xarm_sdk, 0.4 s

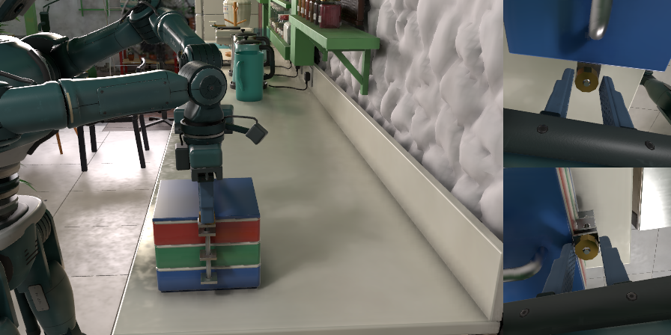R 538 -271 166, 0 0 -100, 26 -97 0, 30. L 496 -62 166, 1 0 -100, -100 -9 -1, 32. Base. Camera 706 -1072 534, -11 93 -34, 99 12 0
right.set_servo_cartesian([537.6, -270.9, 165.6, -179.9, -0.3, 15.1])
right.set_gripper_position(231)
left.set_servo_cartesian([496.2, -62.3, 166.5, -179.6, 0.0, -84.6])
left.set_gripper_position(244)
base.move(0.0, 0.0, 0.0)

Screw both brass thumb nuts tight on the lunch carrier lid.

right.set_servo_cartesian([537.6, -270.5, 165.6, -180.1, -0.3, 11.9])
right.set_gripper_position(0)
left.set_servo_cartesian([495.8, -62.2, 167.0, -179.6, 0.0, -88.4])
left.set_gripper_position(0)
base.move(-0.1, 0.1, 0.0)
